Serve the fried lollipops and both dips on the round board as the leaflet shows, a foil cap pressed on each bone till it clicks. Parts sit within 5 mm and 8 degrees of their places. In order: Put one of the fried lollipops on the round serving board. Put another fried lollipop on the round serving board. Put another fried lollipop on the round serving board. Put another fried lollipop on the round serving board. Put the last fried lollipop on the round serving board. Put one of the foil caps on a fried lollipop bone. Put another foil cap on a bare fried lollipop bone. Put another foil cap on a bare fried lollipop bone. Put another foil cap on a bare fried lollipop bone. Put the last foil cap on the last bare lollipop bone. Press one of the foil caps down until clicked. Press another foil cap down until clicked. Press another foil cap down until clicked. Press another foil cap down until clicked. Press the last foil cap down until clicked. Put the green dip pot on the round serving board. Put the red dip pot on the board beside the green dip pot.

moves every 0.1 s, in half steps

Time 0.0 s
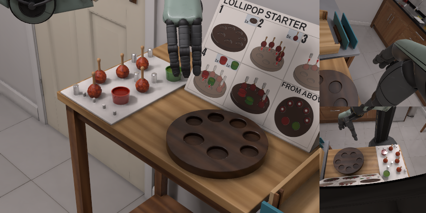C534 R524624486512599499496500400115t519487648i527625649m505626650r484626645e435599503

hold
R500504500
R500518500e500518500
R500534500e500536500
R500546500e500544500
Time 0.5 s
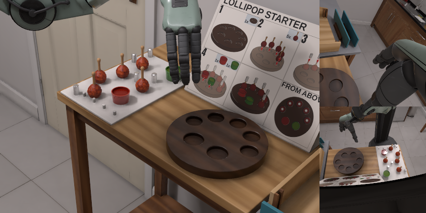C534 R524630486512599499496500400115t519487648i527625649m505626650r484626645e435603503

R500550500e498544500
R500546500e498542500
R498538500e500540500
R498538500e500540500
R500536500e500538500
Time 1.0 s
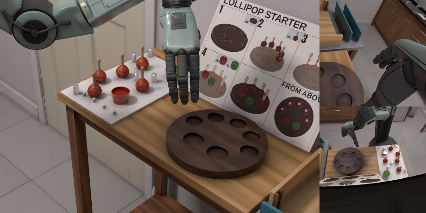C534 R524643486512599499496500400115t519487648i527625649m505626650r484626645e435615503

R500524500e504532500
hold
hold
hold
hold
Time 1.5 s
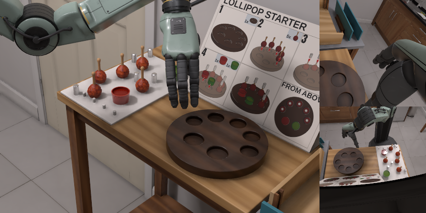C534 R524644486512599499496500400115t519487648i527625649m505626650r484626645e435619503

hold
hold
Ri498500500m500489500r500496501
Ri496500500m500459491r500473498
Ri494500499m501435465r501432476
Ri494500499m503442447r502430446
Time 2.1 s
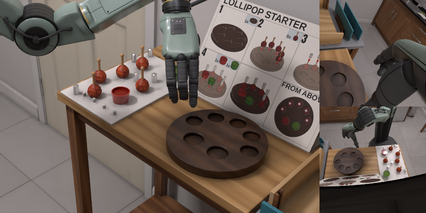C534 R524644486512599499496500400098t519487648i523625649m507583639r483593642e435619503

Rm501469455r503455439
Rm500492478r502488458
Rm501497492
Rm501500494
Rm501500495
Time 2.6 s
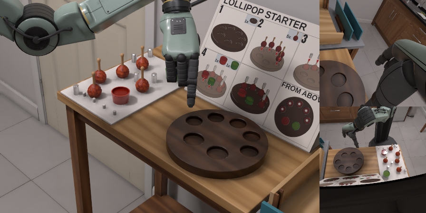C534 R524644486512599499496500400082t519487647i519625648m508552593r487549580e435619503

hold
hold
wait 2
R484508512500494498500t500503501i500491502
R464516526502488496500t500506501i500487502
R444524542502484492500t500509501i500486501
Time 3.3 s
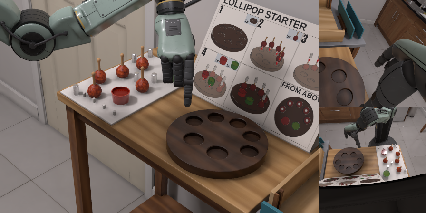C534 R520646489514599501500501400076t520490648i520617650m508553590r487549580e431624504

R432528552504478490500t500510500i500488500
R422530554504474490500t500510500i500490500
R418530551504472490500t500510500i500489500
R416530549504472490500t500511500i500489500
R414528547504472490500t500511500i500489500
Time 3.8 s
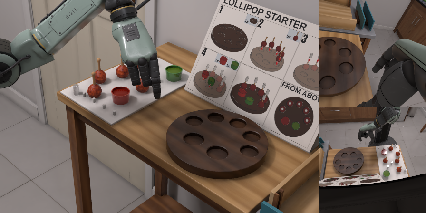C534 R499654504523597508525503403051t520506649i520598650m508553590r487549580e405645505

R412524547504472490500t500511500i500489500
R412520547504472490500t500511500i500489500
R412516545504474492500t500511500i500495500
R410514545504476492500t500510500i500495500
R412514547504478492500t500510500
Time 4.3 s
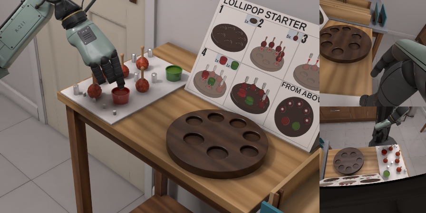C534 R475659518530594518549501413028t520522649i520586650m508553590r487549580e377656500

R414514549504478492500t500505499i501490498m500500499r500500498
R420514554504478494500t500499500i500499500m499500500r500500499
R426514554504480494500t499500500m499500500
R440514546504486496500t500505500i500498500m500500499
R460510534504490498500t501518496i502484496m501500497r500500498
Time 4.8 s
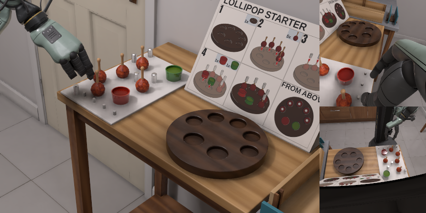C534 R454662532532591526564499423021t519527649i520582650m507553589r487549579e358659492

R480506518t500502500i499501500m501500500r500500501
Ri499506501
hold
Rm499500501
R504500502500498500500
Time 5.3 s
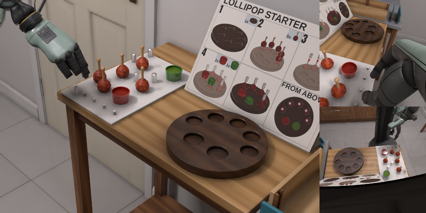C534 R451663534532591528566500425019t519530649i520583650m508553589r487549580e356659490

R516500514500494500500
R530502526500488500500
R536504532500486500500
R534504530500488500500
R520502518
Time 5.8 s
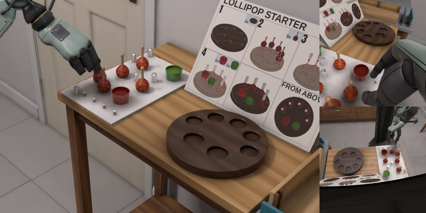C534 R459664541529591530573500431019t519530649i520583650m508553590r487549580e362659494

hold
hold
hold
R506510508500498500500t501502500i500499500
R512520514t500506500i500496500
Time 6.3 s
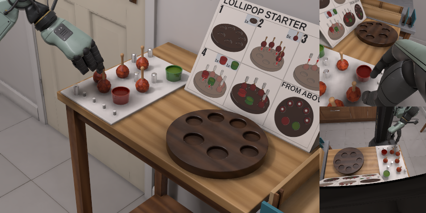C534 R460664542528591531573500432019t519530649i520583650m508553590r487549580e362659495

R516524518
R516526520i500496500
R514522518t500504500i500496500
R512518514i500496500
R510512512t500504500i500496500
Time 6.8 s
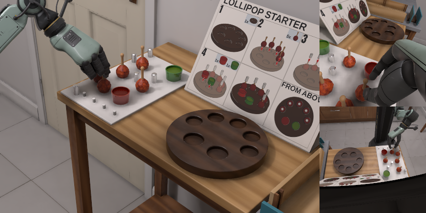C534 R464671547528591531574500432009t519537649i521577650m508552590r487549580e364659497

R508510508t500504500i500496500
R506506504t500504500i500496500
R502504502t500504500i500495500
R502502502t500504500i501495500
R502502502t500504500i501495500
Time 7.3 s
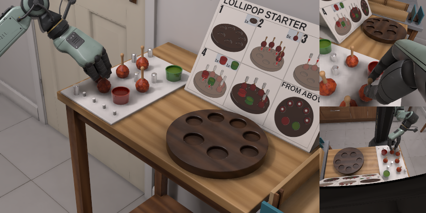C534 R465673548528591531574500432000t519543649i521570650m508552590r487549580e365659497

Rt500504500i501495500
Rt500499500i500495500
Rt500503499i500497499m500500499r500500499
Rt501507498i501495498m500500496r500500496
R500498500
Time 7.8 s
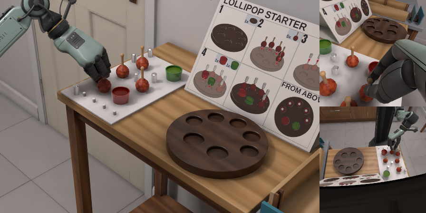C534 R466673548528591531574500432000t519544649i522567650m508553588r487549579e365659498

R502482498t501508498i501494498m501500496r500500496
R510462494500502500500m501500496r500500497
R526446484500508500500r500500497
R544440472500512500500m500500496r500500497
R562456462500514500500m500500496r500501497
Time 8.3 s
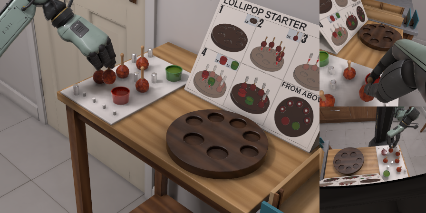C534 R471662545530591530570500429000t520545649i522567650m508553582r487549573e372657502

R574478454500516500500
R578496450500516500500m500501497r500501498
R578506448500514498500
R578510448500514498500r500501498
R578512448498516500500
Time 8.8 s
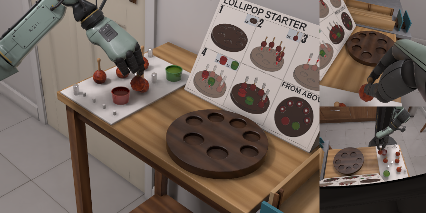C534 R493660530534591526559501420000t520545649i522567650m508554578r487550570e386653504

R580512450498516498500
R578510450500514498500
R578510450500514498500
R578510450500516498500
R576512450500514498500
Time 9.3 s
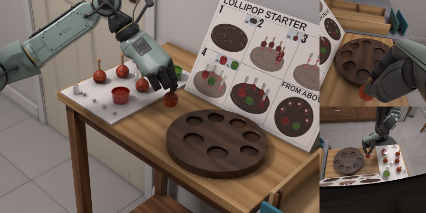C534 R515664516537591521547501412000t520545649i522567650m508554578r487551569e401647504

R572510454498514498500
R558508462498512498500
R540504474500508498500
R520502488
hold
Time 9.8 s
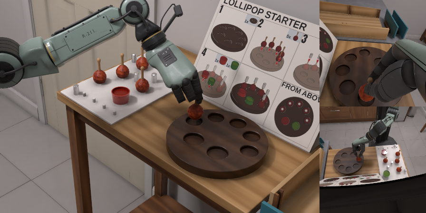C534 R529666506538591517540501408000t520545649i522567650m508554578r487551569e411641503

R500500502
hold
R500502500
R498506498
R496512498
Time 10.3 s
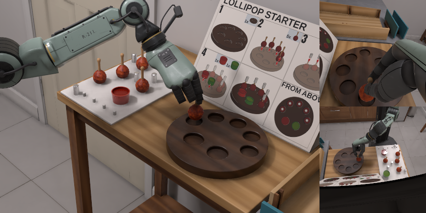C534 R529666506539591517540500408000t520545649i522567650m508554578r487551569e411641503

R496518500
R498520500
R500516500
R500508500
R500504500
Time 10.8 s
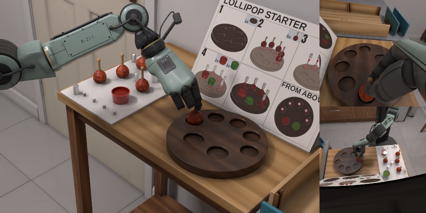C534 R529671506539591517540500408000t520545649i522567650m508554578r487551569e410642503

hold
hold
Rt500505499i501495499
R500502500t500502500i500498500
Rt500499500i500501500
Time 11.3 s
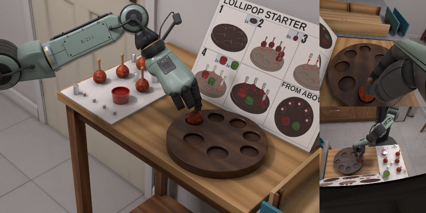C534 R529671506539590517540500408000t519545649i522568651m508554578r487551569e410642503

R498504500
Rt500499499i500501499
R498498500i500501500
R484484496t500497500i499504500
R466472496t500493500i499507500m500500502r500499503
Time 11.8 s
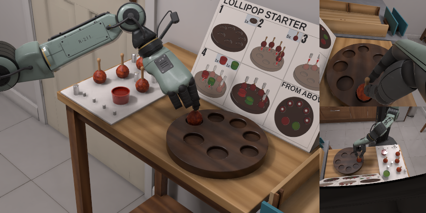C534 R526669506539590517539500408001t519542648i521570650m508554578r487551569e409643502

R442472512500492500500t500491501i499509500r500499506
R424480532500486500500t500489500i499511500m500497506r500499507
R418490547500484500500t500491500m500499505r500499506
R418496555500482500500i499505500r500499505
R418500557500480500500m500500503
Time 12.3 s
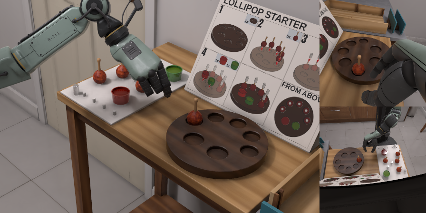C534 R505665517537590522552500414019t519529649i520583650m509552584r487548578e393651502

R418500557500480502500m499500503
R416500559500482502500r500500501
R416498559500482500500m500500503
R418500559502480500500m500500503
R418500559502480502500
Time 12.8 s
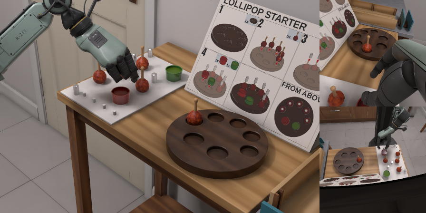C534 R482664534533590528566499425020t519529649i520583650m508552589r487548580e376657501

R416500557500480502500
R416500557500480502500m500501501
R420498558502482500500
R424498556502482500500
R438500546502484502500
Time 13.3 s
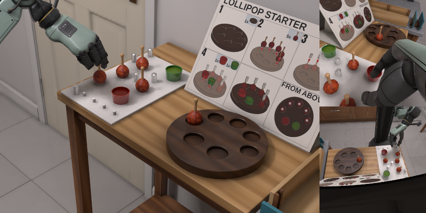C534 R459664550528590534578499437020t519529649i520583650m508552590r487548580e364659497

R456500532502488502500
R478500518
hold
hold
R500500500
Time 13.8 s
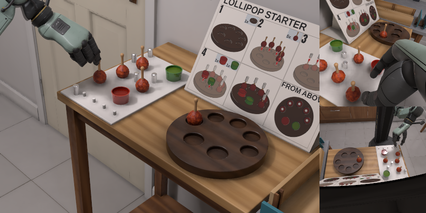C534 R455664553527590535580500440020t519529649i520583650m508552590r487548580e362659496

R500502502t500502500i500497500
R506510510t500505500i500494500
R512518518
R516524522t500504500i501494500
R516524522t500504500i501494500
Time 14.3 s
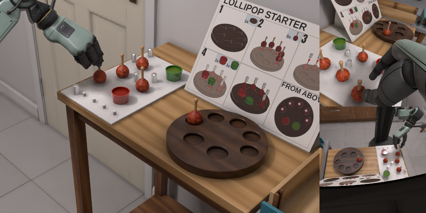C534 R458668557526590535580500440012t519534649i521576650m508553590r487548580e363659497

R514522520500500500500t500504500i501494500
R512518516t500504500i501494500
R508514512t500504500i501494500
R506510508t500504500i501494500
R504506506t500504500i500494500
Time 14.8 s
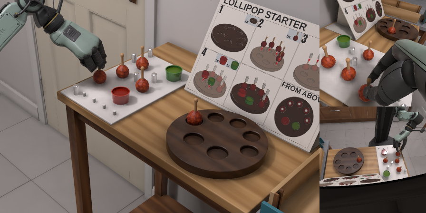C534 R461672561526590535580500440001t520540649i522567651m508553590r487548580e365658499

R504502504t500505500i500494500
R502502502t500505500
R500502502t500501500
Rt500504499i501493498m500500498r500500498
Rt500506498i501492497m500499496r500500496
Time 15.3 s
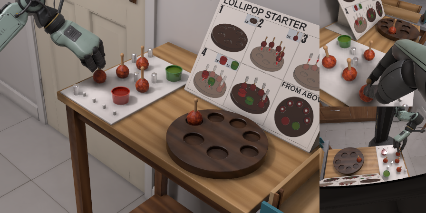C534 R461673561526590535580500440000t520542649i522564651m508553589r487548579e365658500

Rt500508497i501492497
Ri501492498m500500496r500500496
R502498500m500500496r500500497
R504482498m500500496r500500497
R510462494500502500500t501507498m500500496r500501497
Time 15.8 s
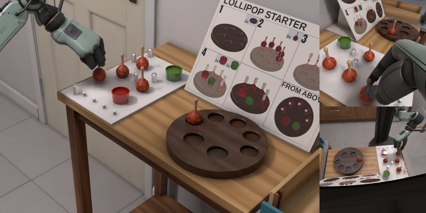C534 R462670561526590535580500440000t519542648i522564651m508552582r487549573e366658500

R530450480500504500500
R550448464500506500500m500500497r500501497
R562466448500508500500
R568486438500510500500m500501498r500501498
R570494434498510500500
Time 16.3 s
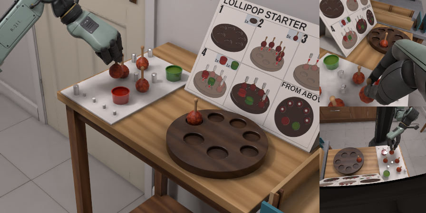C534 R477661548528590533576501434000t519542648i522564651m508553578r487550569e375657504

R570494436498508500500
R572496438500508498500
R576496440500510498500
R580496446500510498500
R582496453500510498500
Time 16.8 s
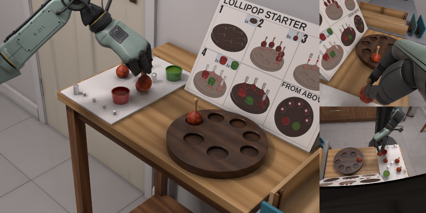C534 R499660531531590531570501429000t519542648i522564651m508553578r487551569e387653503

R586494459498510498500
R588494463498508498500t502507499
R588496465500508498500
R588496465500510498500
R588496465500510498500
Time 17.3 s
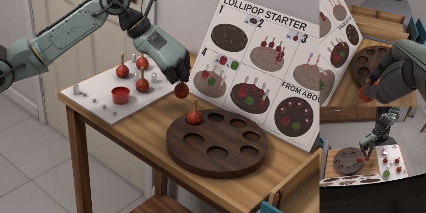C534 R523659520533590528564501423000t520542649i522564651m508553578r487551569e404646503

R588498465500508498500
R584510465498508498500
R574524468498510498500
R554532476500508498500
R532530484
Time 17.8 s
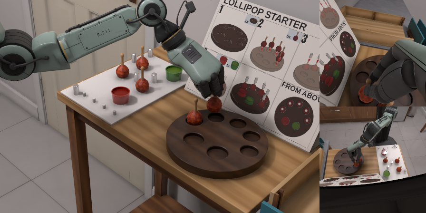C534 R543664511535590526559501419000t520542649i522564651m508553578r487551569e419635502

R514518492500502498500
hold
hold
hold
hold
hold
